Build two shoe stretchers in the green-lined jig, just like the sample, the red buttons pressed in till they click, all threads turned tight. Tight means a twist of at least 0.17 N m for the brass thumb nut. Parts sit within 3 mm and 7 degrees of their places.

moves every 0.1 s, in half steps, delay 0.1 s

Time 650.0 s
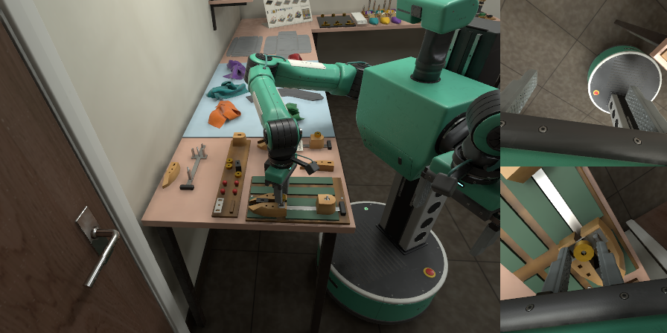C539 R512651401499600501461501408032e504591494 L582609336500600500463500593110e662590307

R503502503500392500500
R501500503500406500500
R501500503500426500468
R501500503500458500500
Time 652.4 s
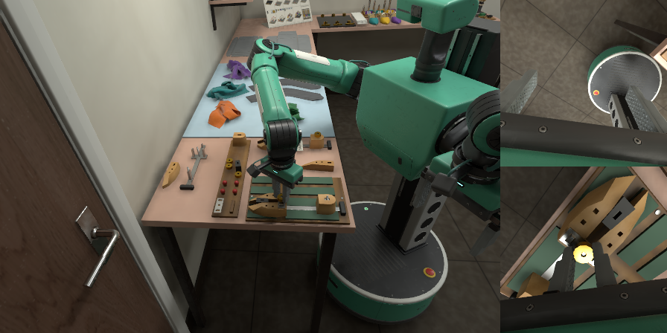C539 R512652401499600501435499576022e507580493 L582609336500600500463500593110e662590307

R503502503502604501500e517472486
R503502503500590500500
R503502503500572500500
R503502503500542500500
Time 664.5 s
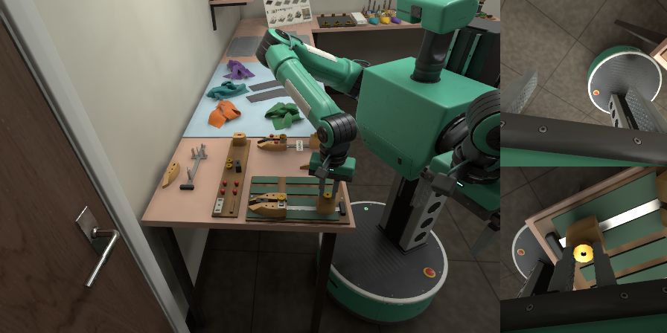C539 R545649398498600501410498544022e516570483 L582609336500600500463500593110e662590307

R508506502500620500500
R508506502500620500500
R508506502500620500500
R510506501500620500500e548456481
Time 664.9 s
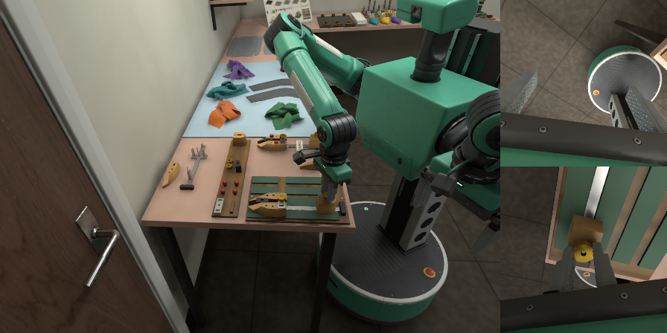C539 R544649398498600501478499598022e523560482 L581609336500600500463500593110e662590307

R510508501500618500500e550456480
R510508501501602498500e544466480
R510508501501578498500e534478484
R510508503501546498500
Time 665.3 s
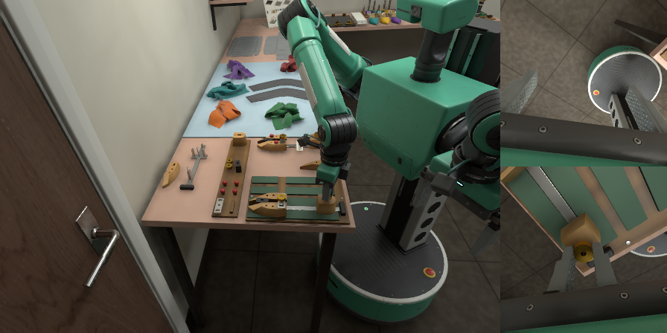C539 R544648398498600501558501581022e534550479 L582609336500600500463500593110e662590307

hold
hold
hold
R510508501501500498510
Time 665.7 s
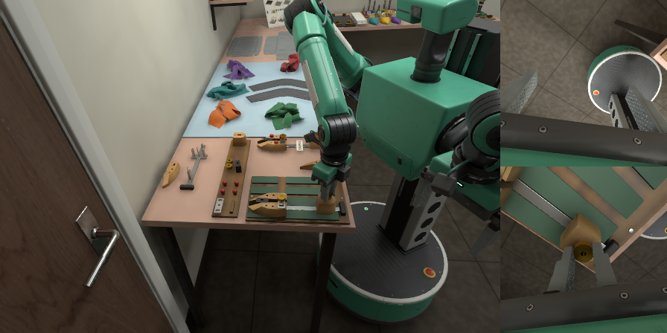C539 R544648398498600501574501568022e537548479 L581609336500600500463500593110e662590307

hold
hold
hold
R497492503498484499500
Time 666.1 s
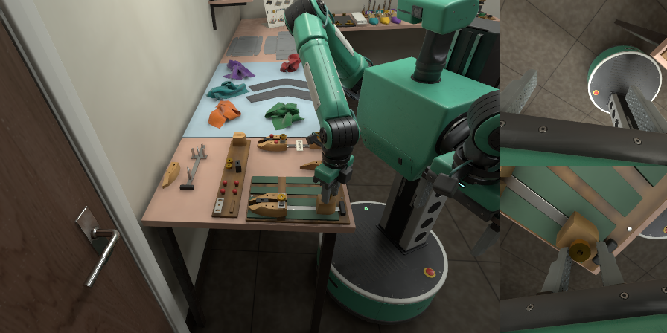C539 R546650397498600502573500568032e537548478 L582609336500600500463499593110e662590307

R494486505498454499500
R495486503500422500500
R497492503500398500500
R501498503500386500500
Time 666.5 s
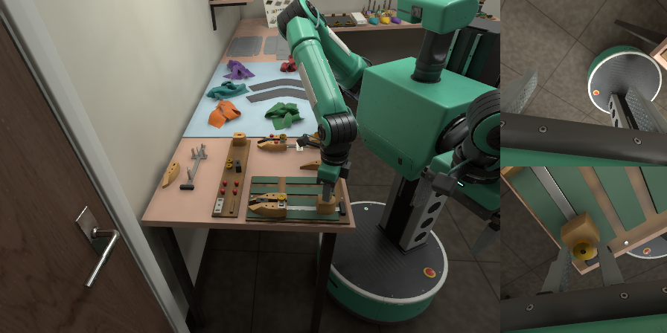C539 R544648398498600501538500592032e532551480 L582609336500600500463500593110e662590307

R501498503500384500500
R501498503500382500500
R499498502501380498500
R501498503500380500500e468546502
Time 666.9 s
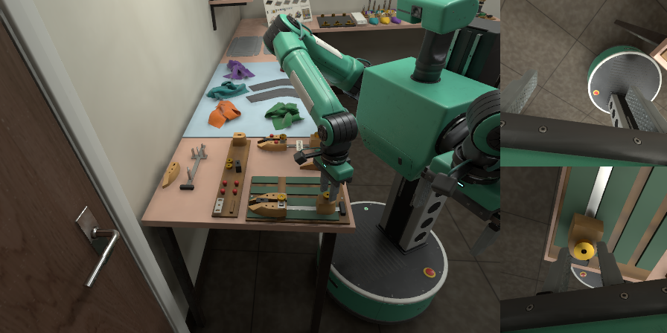C539 R545648398498600501453498588032e522562483 L582609336500600500463500593110e662590307

R501498503498382499500
R501498503500382500500
R499500502500382500500e477542499
R501500503500380500500
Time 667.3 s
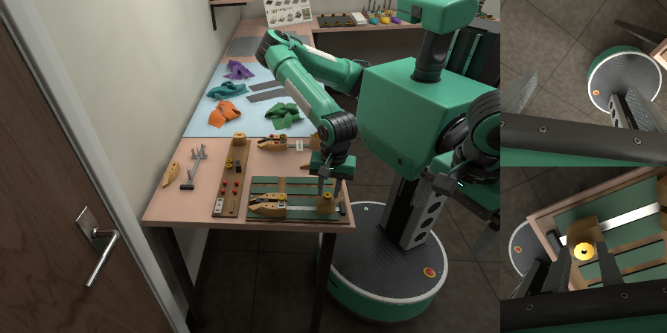C539 R545648398498600501402498518032e515571484 L582609336500600500463500593110e662590307

R501498503500380500500
R501498503500380500500
R501498503500382500500e487534496
R501500503500382500500
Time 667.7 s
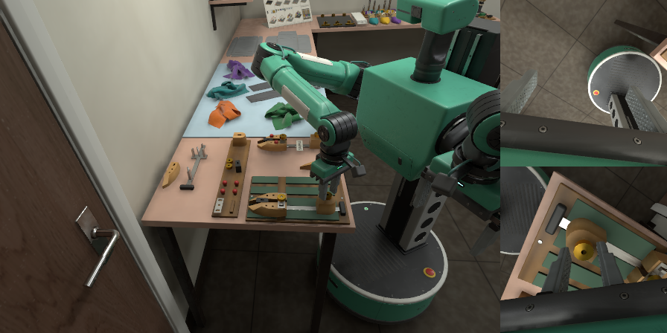C539 R545648398498600501425499434032e511580484 L582609336500600500463500593110e662590307

R501500503500382500500
R501498503500382500500
R501498503502380501500e494526494
R501500503502380501500
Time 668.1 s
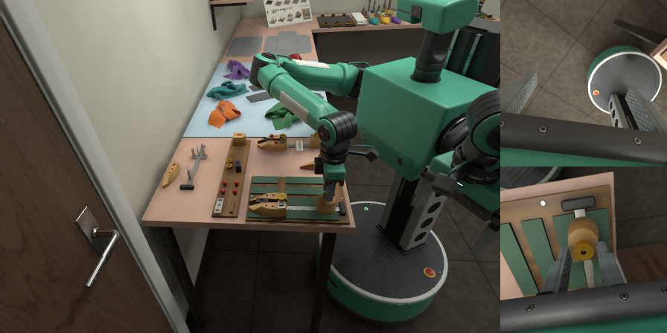C539 R545648398498600501504501400032e508588484 L582609336500600500463500593110e662590307

R502500501500380500500
R499500502500380500500
R501500503500380500500
R501502503502392501500
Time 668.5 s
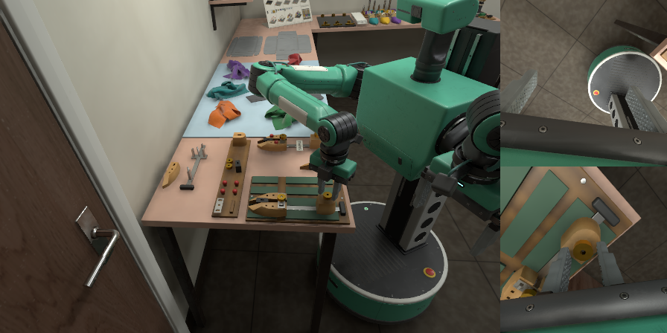C539 R545648398499600501581502442032e506594483 L582609336500600500463500593110e662590307

R501502503502410501500e500512494
R501500503500438500468
R501498503500472500500
hold
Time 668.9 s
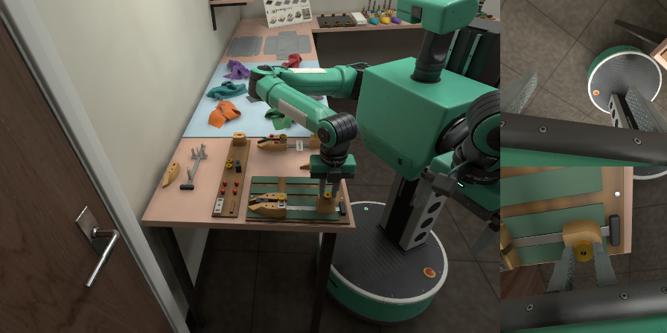C539 R545648398499600501600501496022e506597482 L582609336500600500463500593110e662590307

hold
R501500503500518500500
R501500503500546500500
R501502503500576500500
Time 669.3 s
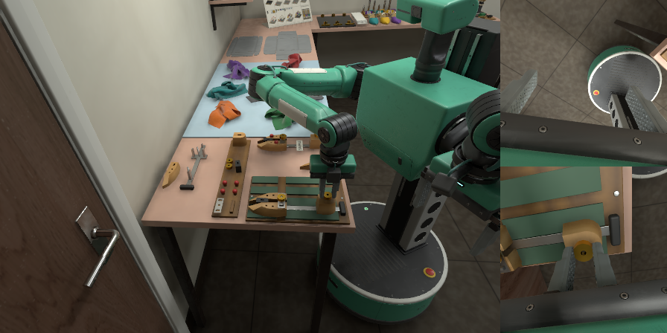C539 R545648398499600501599502486022e506597482 L582609336500600500463500593110e662590307

R501502503498602499500
R501504503498616499500
R501504503500620500500e506476500
R503504503500620500500
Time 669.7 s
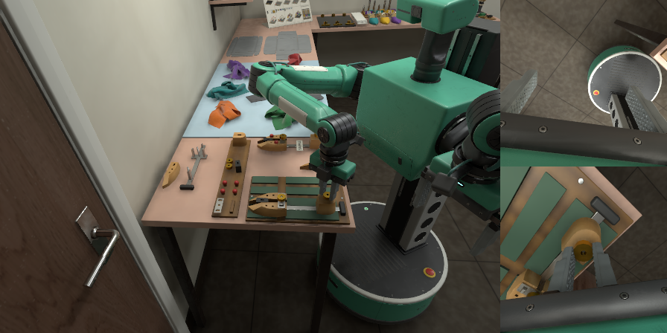C539 R545648398499600501562502421022e506594483 L582609336500600500463500593110e662590307

R503504503500620500500
R504504501500618500500
R504504501500618500500e511470499
R504504501499620502500
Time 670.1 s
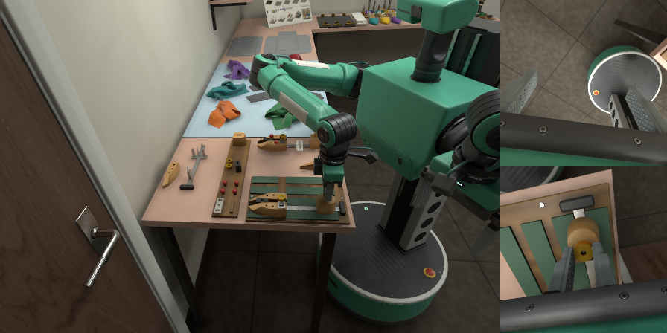C539 R545648398499600501477501403022e508588483 L582609336500600500463500593110e662590307

R504504501499620502500
R504504501498618499500
R502504501498620499500e513468500
R502504501500620500500
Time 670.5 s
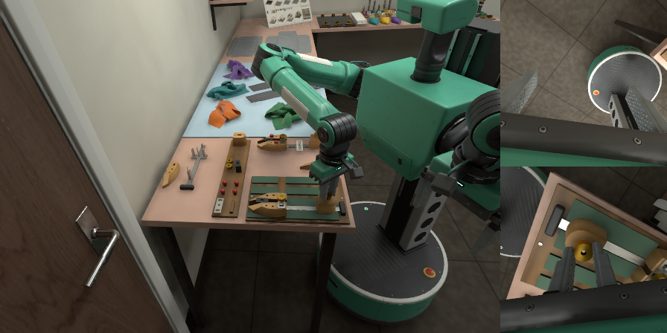C539 R545648398499600501410499457022e511581484 L582609336500600500463500593110e662590307

R502504501499620502500
R502504501499620502500
R502504501499618502500e525458495
R502504501499620502500
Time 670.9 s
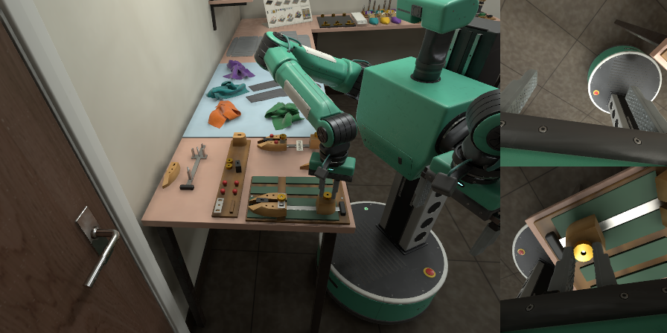C539 R545648398499600501410498544022e514573483 L582609336500600500463500593110e662590307

R502504501499620502500
R502504501500620500500
R502504501500620500500e539454489
R502504501499620502500
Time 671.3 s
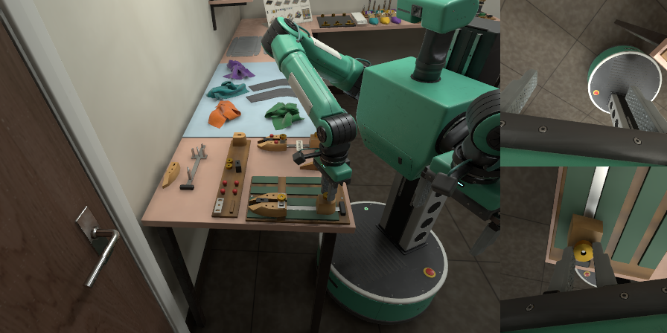C539 R545648398499600501478499598022e520563483 L582609336500600500463500593110e662590307

R501504503501620503500
R501504503500610500500
R501504503500592500500
R501504503500562500500
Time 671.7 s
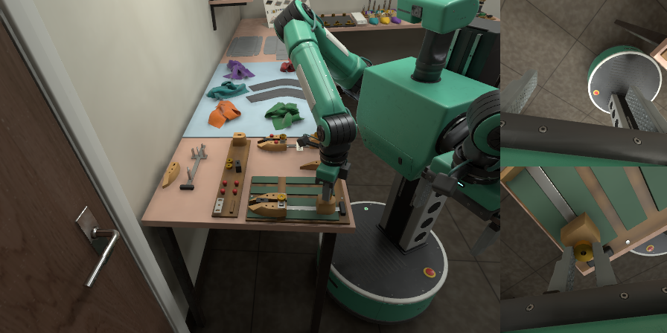C539 R544648398499600501559500581022e530553481 L582609336500600500463500593110e662590307

R501504503500528500500
hold
hold
R503504503500500500510
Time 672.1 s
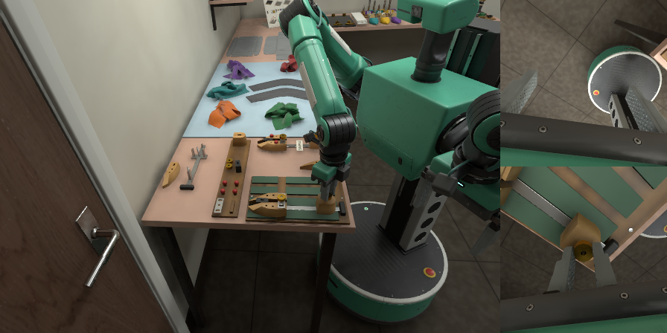C539 R544648398499600501573501568022e533550480 L582609336500600500463500593110e662590307

hold
R501502503
hold
R501496503500494500500
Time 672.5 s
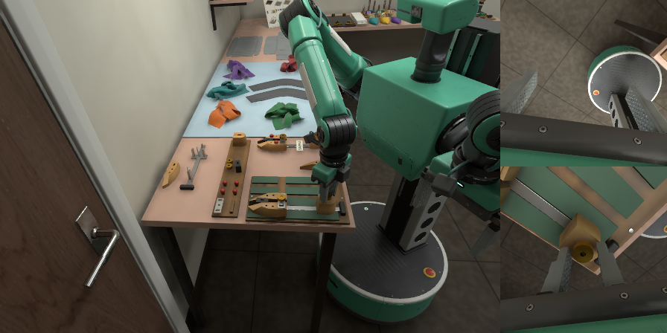C539 R544649398499600501574500568032e533550480 L582609336500600500463500593110e662590307

R501492503500470500500
R499488502500438500500
R499492502500410500500
R501496503500392500500
